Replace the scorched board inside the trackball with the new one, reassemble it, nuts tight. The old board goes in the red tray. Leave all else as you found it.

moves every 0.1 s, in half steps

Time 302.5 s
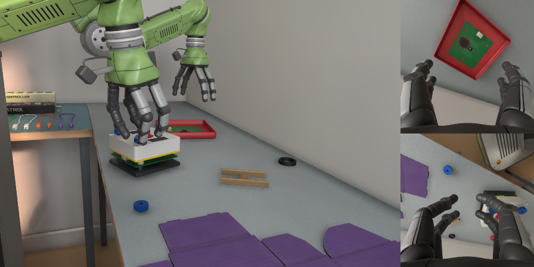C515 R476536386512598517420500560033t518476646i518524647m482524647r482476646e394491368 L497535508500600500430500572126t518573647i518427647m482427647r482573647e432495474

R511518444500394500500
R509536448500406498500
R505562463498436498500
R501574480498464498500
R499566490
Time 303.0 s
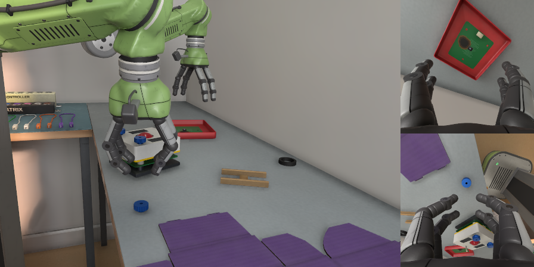C515 R479548376498598521400499495033t518476646i518524647m482524647r482476646e403490367 L497535508500600500430500572126t518573647i518427647m482427647r482573647e432495474

R498544498500496498500
R496522501
hold
hold
hold
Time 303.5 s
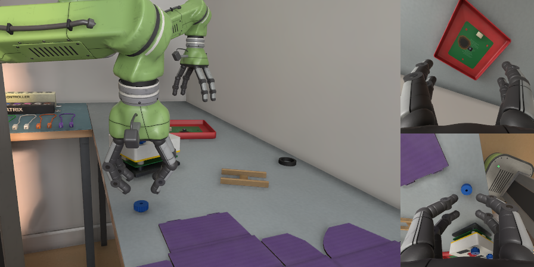C515 R478555375498598521400500493033t518476646i518524647m482524647r482476646e402491367 L497535508500600500430500572126t518573647i518427647m482427647r482573647e432495474

R500512498
R500524498
R500528498
R498524498t500502500i500497500m500497500r500502500
R498518498t500504500i500495500m500495500r500504500
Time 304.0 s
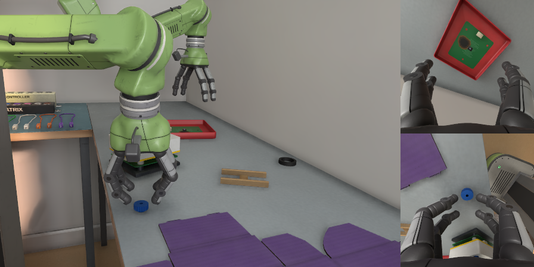C515 R479560375498598521400500493032t518476646i518524647m482524647r482476646e403492367 L497535508500600500430500572126t518573647i518427647m482427647r482573647e432495474

R498514498t500504500i500495500m500495500r500504500
Rt500504500i500495500m500495500r500504500
R498502500t500504500i500495500m500495500r500504500
Rt500504500i500495500m500495500r500504500
Rt500499500i500500499m500495500r500504500
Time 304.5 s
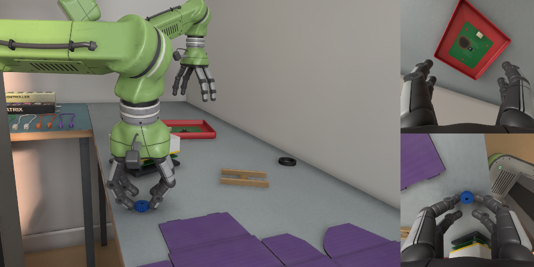C515 R479562375499598521400500493021t518481647i518518647m482516647r482482646e403493367 L497535508500600500430500572126t518573647i518427647m482427647r482573647e432495474

Rm500495500r500504501
Rm500495500r500504500
Rm500494500r500505500
Ri500501501m500494500r500506500
Rm500494500r500505500
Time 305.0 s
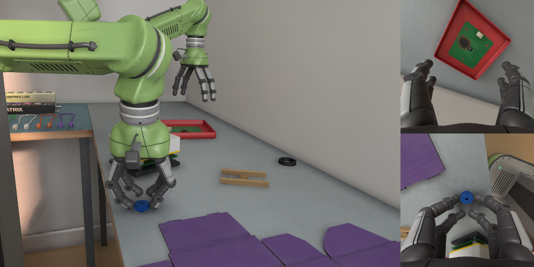C515 R479562375499598521400500493023t518480647i518519646m482508647r482489647e403493367 L497535508500600500430500572126t518573647i518427647m482427647r482573647e432495474

Rr500506500
Rt500501500i500499500m500498499r500502499
Rt500507498i500490497m500491495r500509496
Rt500510497i500486495m500486493r500513493
Rt500507497i500489496m500489495r500511495
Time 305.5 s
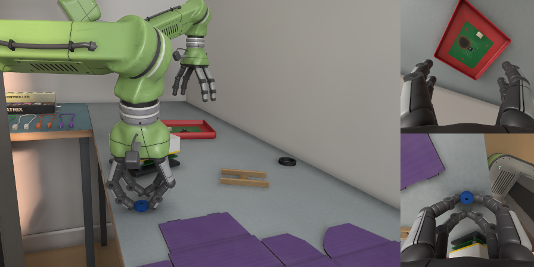C515 R479562375498598521400500493020t518482646i518517646m482504646r482493646e403493367 L497535508500600500430500572126t518573647i518427647m482427647r482573647e432495474

Rt500507497m500489495
Rt500508498r500511495
Rt500508498i500489497m500488495
R498496498i500488496m500488494r500512494
R498480498t500509497m500487494
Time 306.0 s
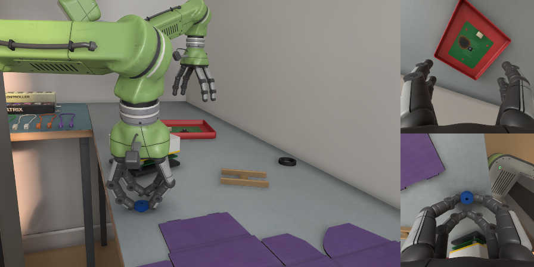C515 R479562375498598521400500493019t518482646i518517646m482504646r482493646e403493367 L497535508500600500430500572126t518573647i518427647m482427647r482573647e432495474

R498458500i500487495r500513494
R498436502500496500500m500486493
R497420506500490500500t500510496i500485494m500485492r500515493
R496414517500476500500t500512495i500483493m500483491r500517492
R494418531500460500500t500513494i500481492m500481489r500519490
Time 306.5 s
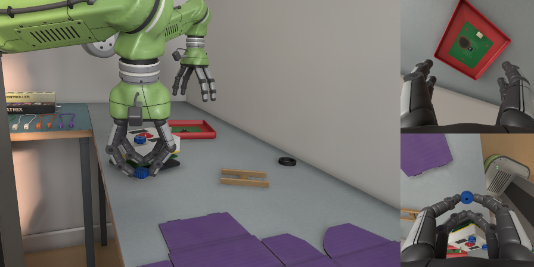C515 R478545377497598520401501485019t518482646i518517646m482504646r482493646e403489367 L497535508500600500430500572126t518573647i518427647m482427647r482573647e432495474

R492440549500434502500t500515494i500479491m500479488r500521489
R488468564500410502500i500478490m500478487r500522488
R489486570500400502500
R489496570500398500500
R491500568502398500500
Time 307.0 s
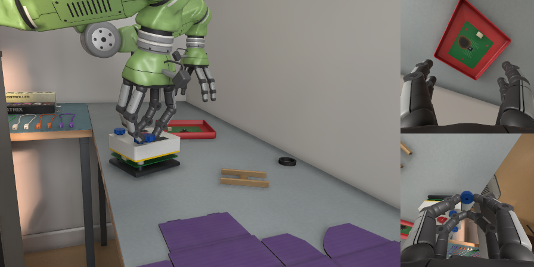C515 R476537393483598512440499420018t518483646i518517646m482504646r482493646e410481372 L497535508500600500430500572126t518573647i518427647m482427647r482573647e432495474

R491502568502398500500
R494502565502398500500
R496502565502398500500
R498500565500398500500
R503500566502398500500
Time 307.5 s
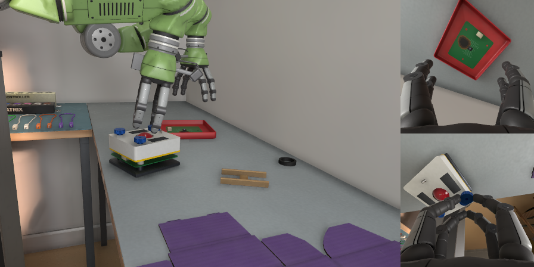C515 R475537411480598493530499405018t518482646i518517646m482504646r482493646e418475382 L497535508500600500430500572126t518573647i518427647m482427647r482573647e432495474

R505500566502398500500
R505502566502402500500
R503500558502418498500
R504500544502438500500
R501500522502466500500
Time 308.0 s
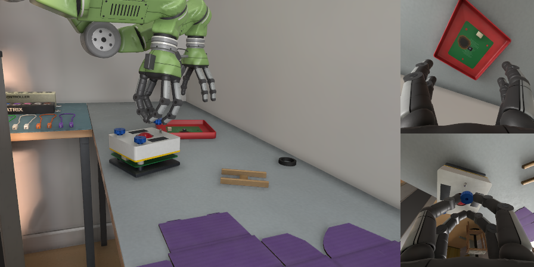C515 R477538426490598481590500455018t518482646i518517646m482504646r482493646e421470392 L497535508500600500430500572126t518573647i518427647m482427647r482573647e432495474

R499500506502488500500
R498498498
hold
hold
hold
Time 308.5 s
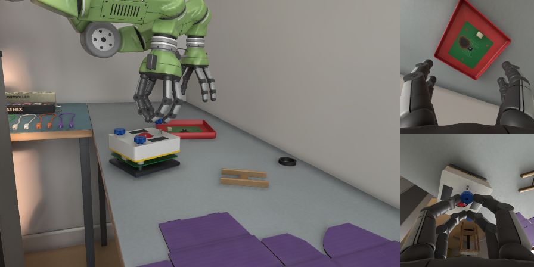C515 R477538427491598481592500460018t518482646i518517646m482504646r482493646e421470392 L497535508500600500430500572126t518573647i518427647m482427647r482573647e432495474

R501506504
R503512506
R503514506
R502512502
R500512500
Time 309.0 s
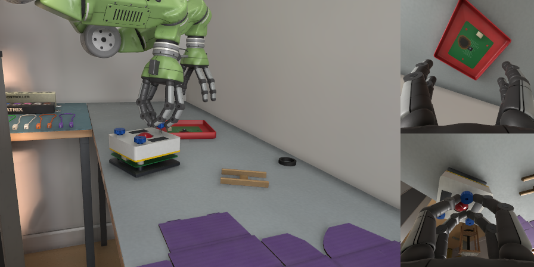C515 R478541429491598481592500460018t518482646i518517646m482504646r482493646e422471394 L497535508500600500430500572126t518573647i518427647m482427647r482573647e432495474

R498510498
R496508499
R498508498
hold
hold
hold
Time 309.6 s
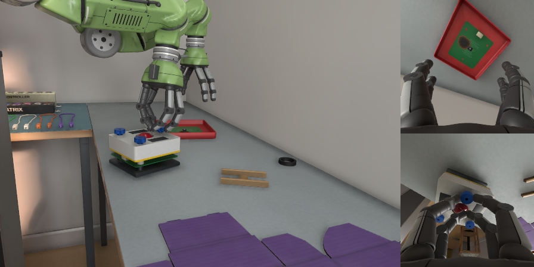C515 R478543429491598481592500460018t518482646i518517646m482504646r482493646e422472394 L497535508500600500430500572126t518573647i518427647m482427647r482573647e432495474

R492500503500550498500t500514494i500481492m500480489r500520489
R487500506500598498500t500513495i500483493m500482490r500518491
R487502510500618500500t500512495i500484494m500483491r500517491
R489504511500620500500t500511496m500484492r500516492
R494502513500622500500i500485495
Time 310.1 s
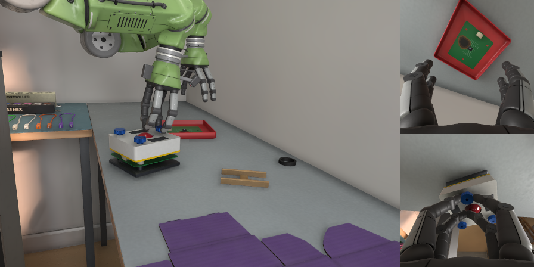C515 R476544431481598492537500407019t518483646i518517646m482504646r482493646e424475392 L497535508500600500430500572126t518573647i518427647m482427647r482573647e432495474

R496502513502620500500t501510496m500485492r500515493
R498502512502620500500
R502502512500622500500t501509497i500485495
R506502511500620502500m500485493
R507502509500620500500
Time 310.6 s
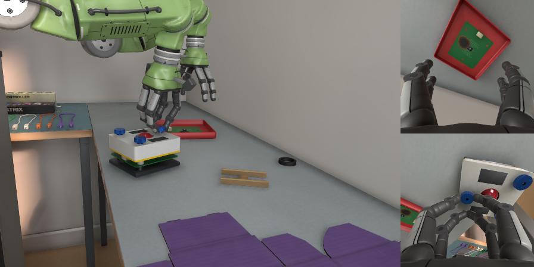C515 R476544435484598514433500426019t519483646i518518646m482504646r482493646e420483387 L497535508500600500430500572126t518573647i518427647m482427647r482573647e432495474

R509502507500620500500
R510502503500620500500
R512502500500622500500
R512504496500622500500
R511502494500620498500
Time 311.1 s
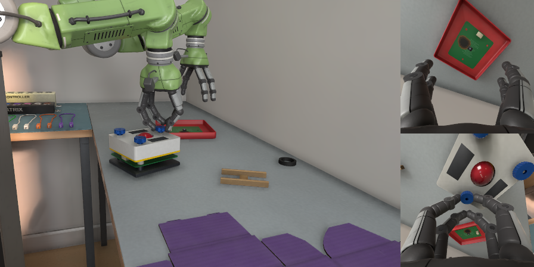C515 R481544436505598520404499527019t519482646i518517646m482504646r482493646e413490383 L497535508500600500430500572126t518573647i518427647m482427647r482573647e432495474

R509502491500620498500
R508502487500622498500
R506502485500622500500
R502502486500620500500
R500502484500620500500
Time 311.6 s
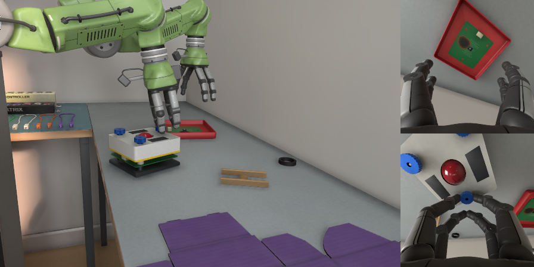C515 R484544433520598504481500598019t519482646i518517646m482504646r482493646e410492384 L497535508500600500430500572126t518573647i518427647m482427647r482573647e432495474

R496502484500620498500
R492502485500620498500
R490502485500622500500
R486500488500622500500t500507497i500490496m500489494r500511495
R485498490498620500500t500502499i500496499m500496498r500504498
